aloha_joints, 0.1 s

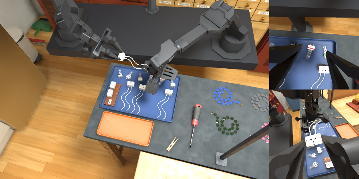R joints 39 3 98 48 43 111, 379 -78 1079, 17 79 -59, 99 -15 7, 34. L joints 46 40 57 10 105 30, 355 111 929, -37 15 -92, 31 95 3, 56. Camera 893 110 1746, -47 -13 -87, -14 99 -7
[0.811, 0.700, 0.987, 0.169, 1.825, 0.516, 0.85, 0.682, 0.044, 1.719, 0.837, 0.756, 1.929, 0.52]

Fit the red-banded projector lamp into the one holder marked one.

[0.811, 0.700, 0.987, 0.169, 1.824, 0.516, 0.76, 0.681, 0.044, 1.719, 0.837, 0.756, 1.929, 0.37]
